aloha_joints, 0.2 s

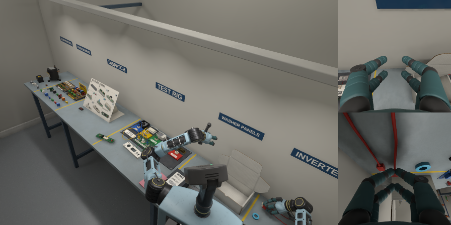R joints 26 49 -16 86 89 -86 -156, 513 -285 50, 14 62 -77, -97 24 1, 0, tips 19 -8 131, 19 9 132, -19 5 130, -19 -5 130. L joints 70 44 -41 117 51 -88 130, 571 155 340, 79 -20 -57, -24 -97 0, 30, tips 19 23 131, 19 -23 131, -19 -23 131, -19 23 131. Torso joints 705. Base. Camera -457 -98 1219, 72 40 -57, 51 -86 5
[1.229, 0.764, -0.717, 2.044, 0.890, -1.536, 2.272, 0.27, 0.019, 0.023, 0.131, 0.019, -0.023, 0.131, -0.019, -0.023, 0.131, -0.019, 0.023, 0.131, 0.456, 0.852, -0.273, 1.498, 1.546, -1.505, -2.724, 0.00, 0.019, -0.008, 0.131, 0.019, 0.009, 0.132, -0.019, 0.005, 0.130, -0.019, -0.005, 0.130, 0.705, 0.000, 0.000, 0.000]

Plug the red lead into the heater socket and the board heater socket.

[1.227, 0.765, -0.718, 2.045, 0.889, -1.535, 2.273, 0.27, 0.019, 0.023, 0.131, 0.019, -0.023, 0.131, -0.019, -0.023, 0.131, -0.019, 0.023, 0.131, 0.472, 0.932, -0.178, 1.566, 1.676, -1.559, -2.554, 0.00, 0.019, 0.019, 0.114, 0.019, -0.031, 0.103, -0.019, -0.029, 0.104, -0.019, 0.029, 0.104, 0.705, 0.000, 0.000, 0.000]
